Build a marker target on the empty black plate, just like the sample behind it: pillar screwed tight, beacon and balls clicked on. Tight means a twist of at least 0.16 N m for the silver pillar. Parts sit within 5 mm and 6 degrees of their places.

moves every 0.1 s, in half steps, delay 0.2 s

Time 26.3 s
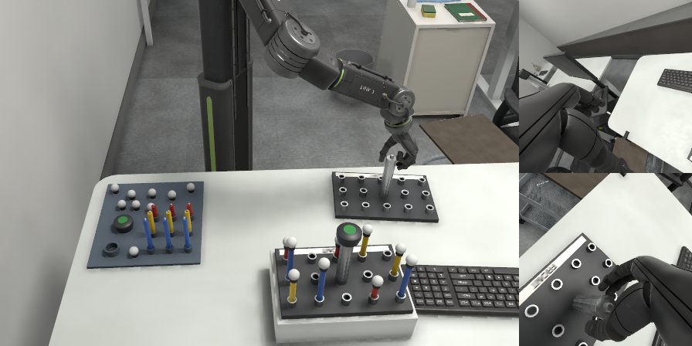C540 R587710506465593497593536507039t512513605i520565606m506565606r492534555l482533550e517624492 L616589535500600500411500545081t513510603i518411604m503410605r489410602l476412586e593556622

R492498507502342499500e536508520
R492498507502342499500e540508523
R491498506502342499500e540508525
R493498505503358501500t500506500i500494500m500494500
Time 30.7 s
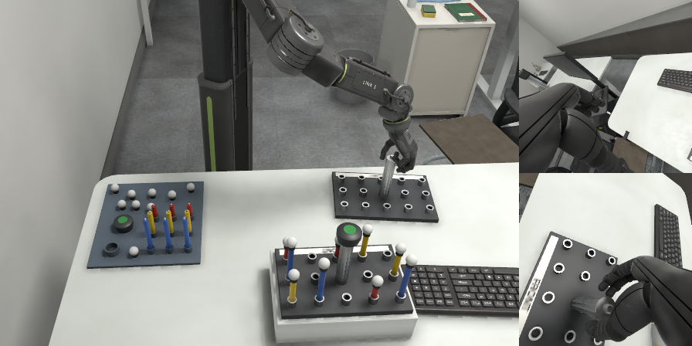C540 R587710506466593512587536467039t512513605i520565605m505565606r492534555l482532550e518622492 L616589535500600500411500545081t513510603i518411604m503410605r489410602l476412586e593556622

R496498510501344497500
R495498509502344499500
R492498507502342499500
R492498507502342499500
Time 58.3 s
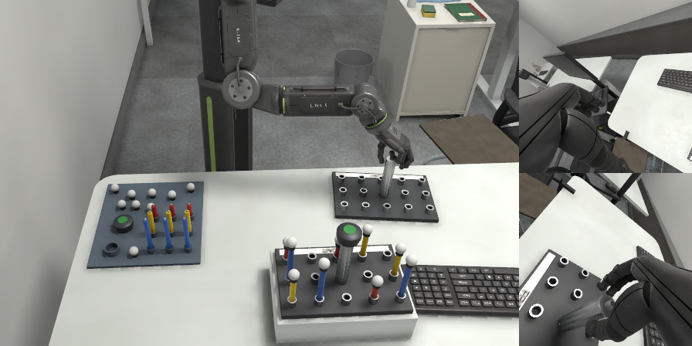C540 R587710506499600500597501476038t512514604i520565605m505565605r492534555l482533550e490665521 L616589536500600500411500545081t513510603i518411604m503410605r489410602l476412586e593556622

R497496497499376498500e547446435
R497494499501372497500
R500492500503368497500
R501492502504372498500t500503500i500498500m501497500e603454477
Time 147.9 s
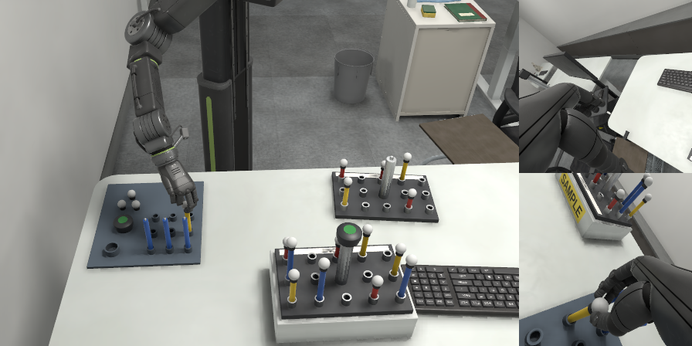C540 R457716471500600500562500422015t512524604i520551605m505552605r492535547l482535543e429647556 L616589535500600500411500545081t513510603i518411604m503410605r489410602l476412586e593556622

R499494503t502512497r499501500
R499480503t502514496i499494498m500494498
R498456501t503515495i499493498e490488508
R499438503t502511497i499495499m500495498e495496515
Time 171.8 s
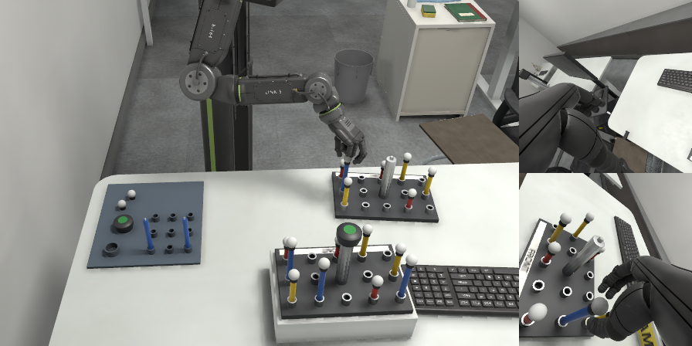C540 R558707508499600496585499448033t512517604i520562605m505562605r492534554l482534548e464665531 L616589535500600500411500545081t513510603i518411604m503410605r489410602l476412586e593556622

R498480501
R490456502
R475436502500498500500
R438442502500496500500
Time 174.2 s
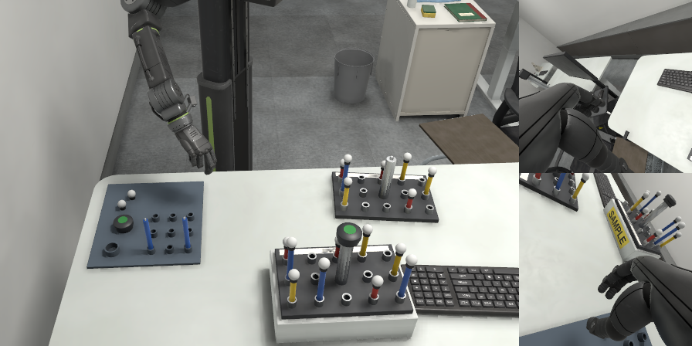C540 R461714505500600499576499434033t512517604i520562605m505562605r492534555l482533550e424634580 L615589535500600500411500545081t513510603i518411604m503410605r489410602l476412586e593556622

R363542498500528500500
R366544499500530500500
R367544498501532502500
R379544500501530502500
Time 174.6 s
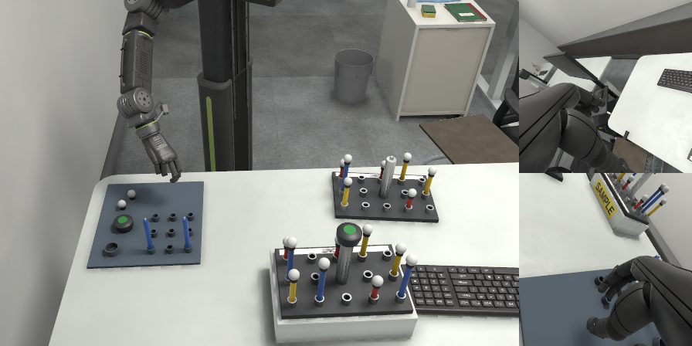C540 R439721504500600500566500425033t512517604i520562605m505562605r492534555l482533550e426636581 L615589535500600500411500545081t513510603i518411604m503410605r489410602l476412586e593556622

R396542499501528502500
R431530500
hold
R487506501499504503500
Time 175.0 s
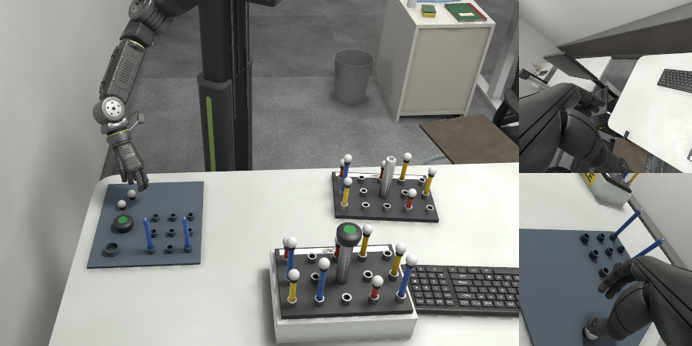C540 R419728504501600500552500415033t512517604i520562605m505562605r492534555l482533550e428642578 L615589535500600500411500545081t513510603i518411604m503410605r489410602l476412586e593556622

hold
hold
hold
R500518500
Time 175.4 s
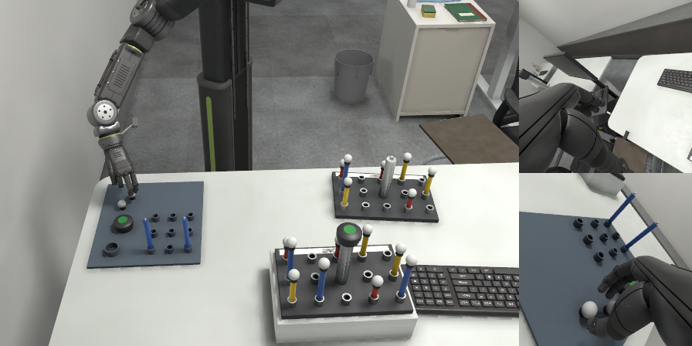C540 R414730504500600500548500412033t512517604i520562605m505562605r492534555l482533550e429644576 L615589536500600500411500545081t513510603i518411604m503410605r489410602l476412586e593556622

R502536499t500502500i500499500m500498500
R502538499t500508500i500494500m500492500
R501528502t500511500i500490500m500489500
R499514503t500511500i500490500m500489500
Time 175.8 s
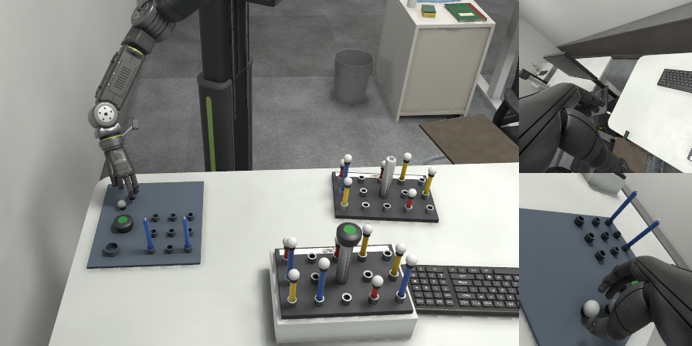C540 R414733503500600500548500412032t512517604i520561605m505562605r492534555l482533550e430646575 L615589536500600500411500545081t513510603i518411604m503410605r489410602l476412586e593556622

Rt500503500i500496500m500495500
Ri500501500m500500499
Rt501507497i499498499m500498498r500500498l500500499
Rt502513495i499495498m500495497l500500498
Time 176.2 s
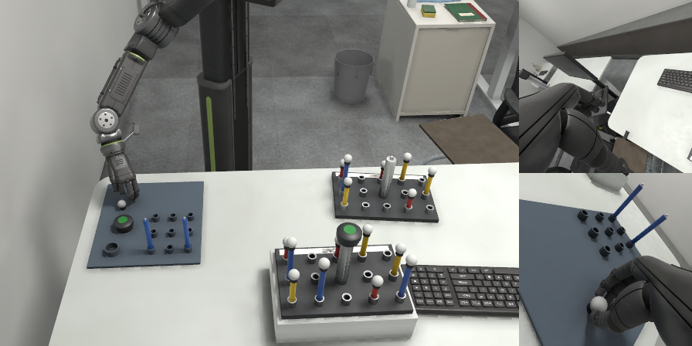C540 R414736503500600500548500412016t512525605i520554605m505552606r492534555l482533550e431648573 L616589536500600500411500545081t513510603i518411604m503410605r489410602l476412586e593556622

R504498498t502513496i499494498m500494498r500500497
R515480485500496500500i499493498m500493498l501500498
R532458467500492500500r500500498l501500498
R553442446500486500500t501512496r500500498
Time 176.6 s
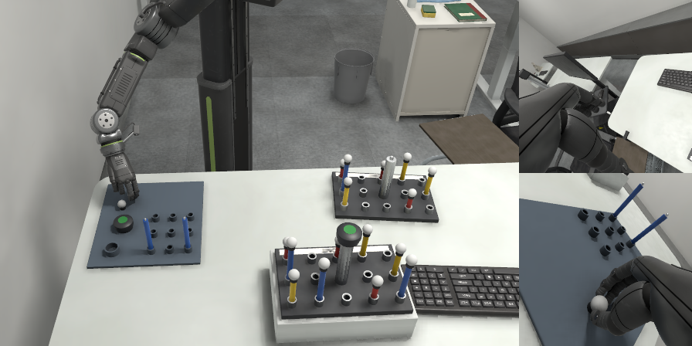C540 R414736503500600500548500412015t513526604i520554605m505552604r492534553l482533548e431648573 L615589535500600500411500545081t513510603i518411604m503410605r489410602l476412586e593556622

R569434431500484500500r500500498l500500498e463458474
R578434421500482500500e466462460
R583434417500480500500r500500498l500500498e479480454
R586436413501480497500e501508454
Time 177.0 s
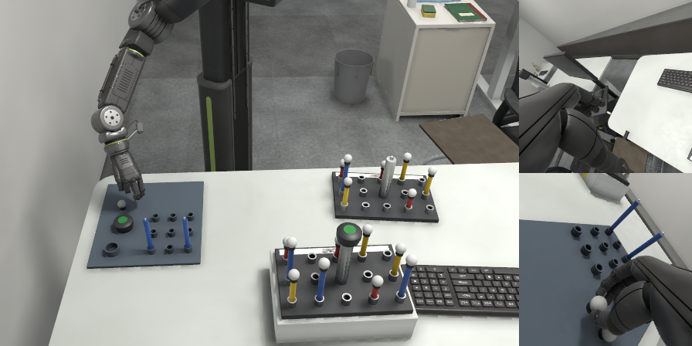C540 R421729496499600500553500415014t513526604i520554605m505552605r492533551l483533546e428644572 L615589536500600500411500545081t513510603i518411604m503410605r489410602l476412586e593556622

R585436411499480498500e515526453
R585438411499482498500r499501499l500501499e513524443
R583438412500482500500e506510431
R585440411500482500500e502498419
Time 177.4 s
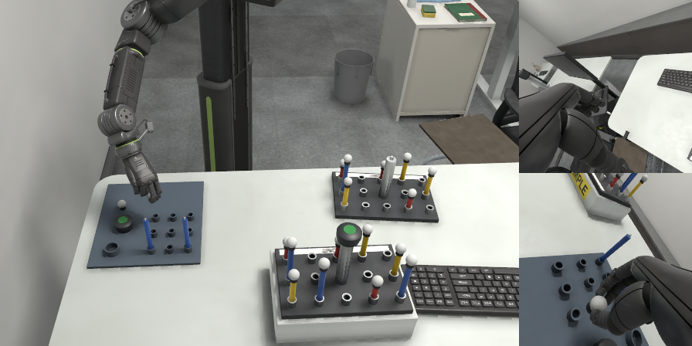C540 R435719482500600500562500422014t513526604i520554605m505552605r492533549l483533544e426642564 L615589535500600500411500545081t513510603i518411604m503410605r489410602l476412586e593556622

R583444412500480500500
R579454418497482499500t500512496r500501499l500501499
R570464428497484499500
R548476452
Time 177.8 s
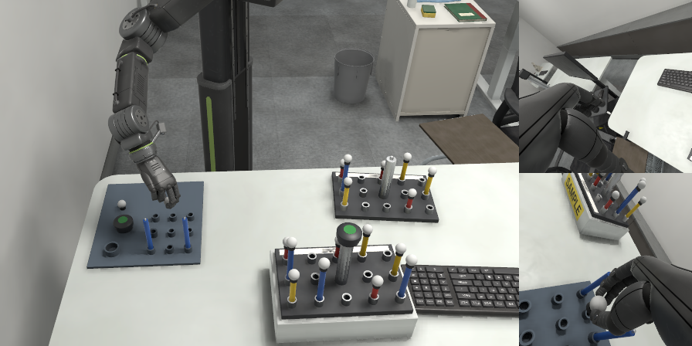C540 R448709467500600501570501429014t513526604i520554605m505552605r491534548l482534544e427643552 L616589535500600500411500545081t513510603i518411604m503410605r489410602l476412586e593556622

R526486474
R508494493500498500500
hold
hold
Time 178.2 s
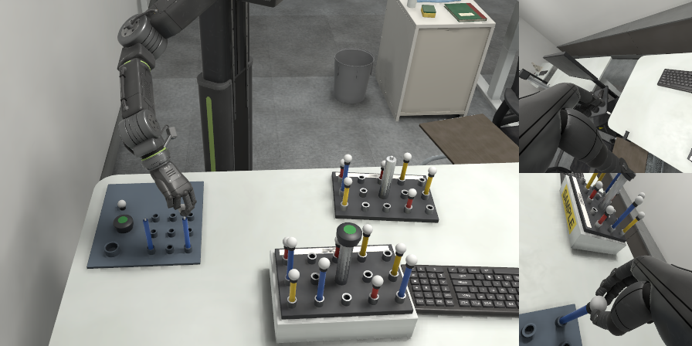C540 R457705457500600500575500434014t513526604i520554605m505552605r492535547l482535543e428643542 L616589535500600500411500545081t513510603i518411604m503410605r489410602l476412586e593556622

hold
R501504502
R500510500
R498514501
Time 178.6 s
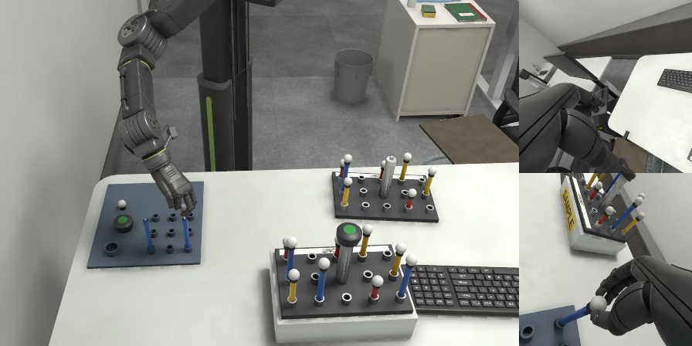C540 R458705457500600500575500434014t513526604i520554605m505552605r492535547l482535543e429643542 L615589535500600500411500545081t513510603i518411604m503410605r489410602l476412586e593556622

R498516501
R499516503
R499514503
R499510503
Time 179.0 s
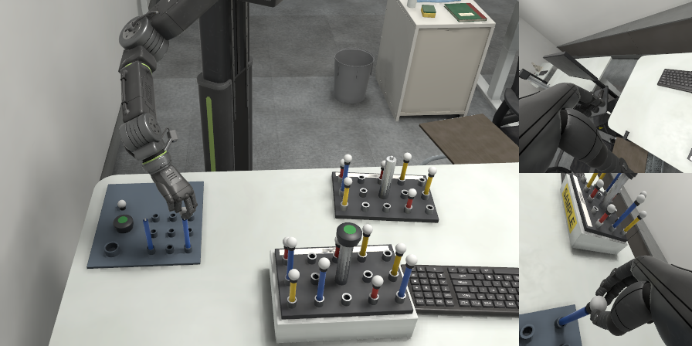C540 R458707457500600500575500434014t513526604i520554605m505552605r492535547l482535543e429644541 L616589535500600500411500545081t513510603i518411604m503410605r489410602l476412586e593556622

R499504503
R499494503
R499480503
R499456503
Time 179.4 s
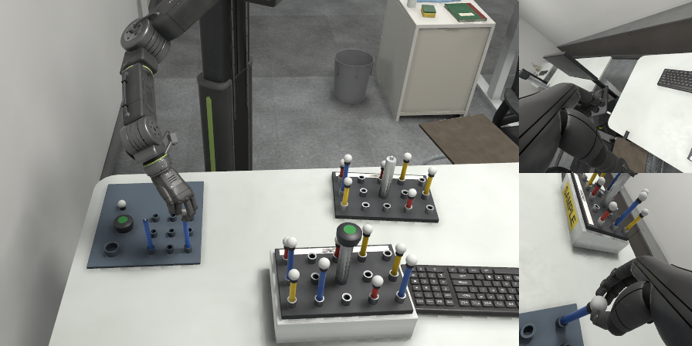C540 R458708457500600500575500434014t513526604i520554605m505551605r492535547l482535543e430645541 L616589536500600500411500545081t513510603i518411604m503410605r489410602l476412586e593556622

R499436503
R500446504e489486505
R500466504e496496502
hold
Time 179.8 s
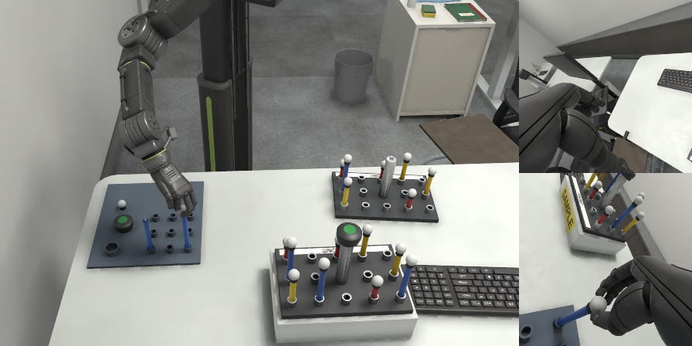C540 R457703456500600500575500434014t513526604i520554605m505552605r492535547l482535543e428642542 L615589535500600500411500545081t513510603i518411604m503410605r489410602l476412586e593556622

hold
hold
hold
hold
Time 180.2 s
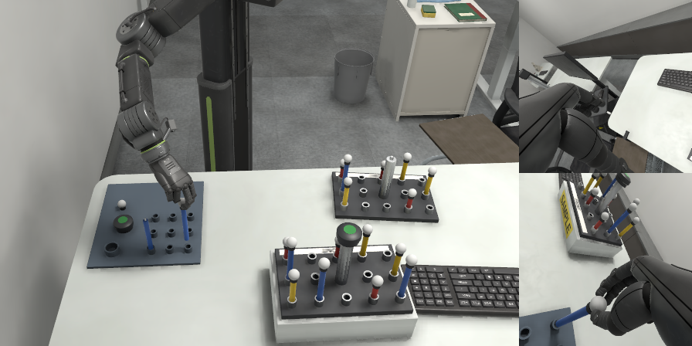C540 R458699457500600500575500434014t513526604i520554605m505552605r492535547l482535543e428642542 L616589535500600500411500545081t513510603i518411604m503410605r489410602l476412586e593556622

hold
R529482512500498500500
R558468521500494500500e504508509
R590456530500492500500e512518513
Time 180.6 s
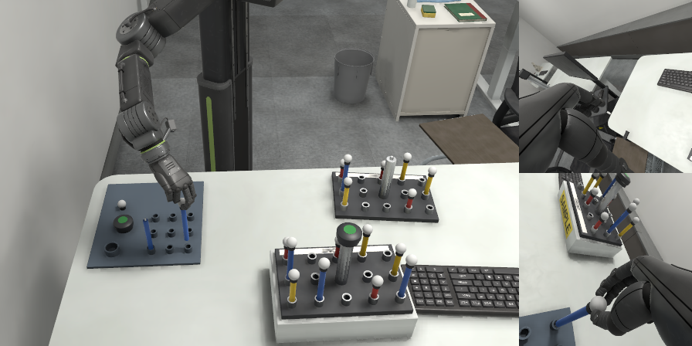C540 R458699457500600500575500434014t513526604i520554605m505552605r492535547l482535543e428642542 L616589535500600500411500545081t513510603i518411604m503410605r489410602l476412586e593556622

R610450537499490498500e513520510
R621450541499490498500
R628450543499488498500
R630454544499488498500
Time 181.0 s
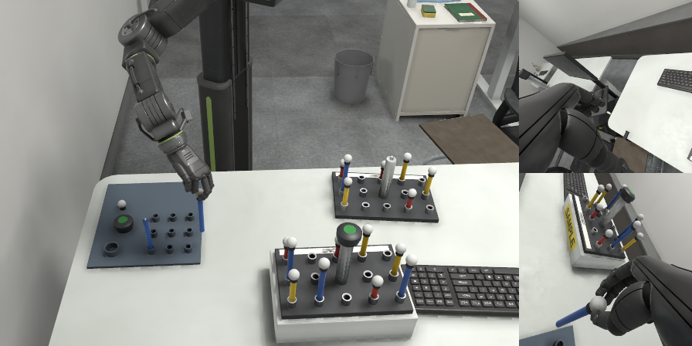C540 R470694460500600500577500437014t512526604i520554605m505552605r492535547l482535543e429644544 L616589535500600500411500545081t513510603i518411604m503410605r489410602l476412586e593556622

R630456544499488498500
R630458544499488498500
R630458544499488498500
R631458546499488498500e530504440
